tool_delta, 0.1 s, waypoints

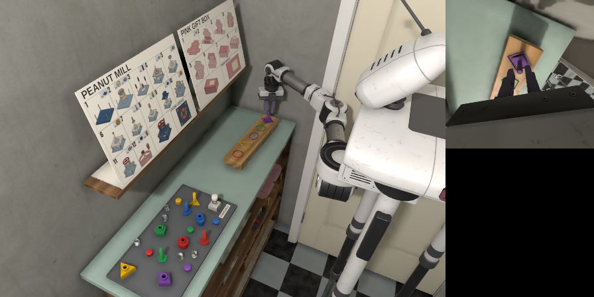R 234 909 1390, 0 100 0, 100 0 9, 23. Base. Camera 1015, 1 64 77, 100 -1 0

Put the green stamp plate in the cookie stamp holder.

R457470473500500500503 B500500500
